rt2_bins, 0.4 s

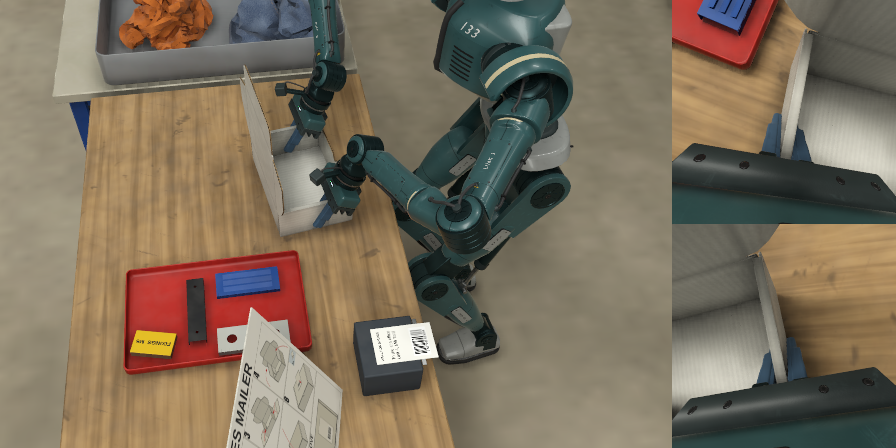R 490 -37 825, 49 6 -87, 11 -99 -1, 10. L 460 207 826, 49 6 -87, 12 -99 0, 9. Base. Camera 625 1286 2112, -12 -63 -77, -98 18 0

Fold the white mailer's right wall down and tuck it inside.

0 126 130 139 128 128 128 182 127 128 137 129 128 128 181 128 128 128
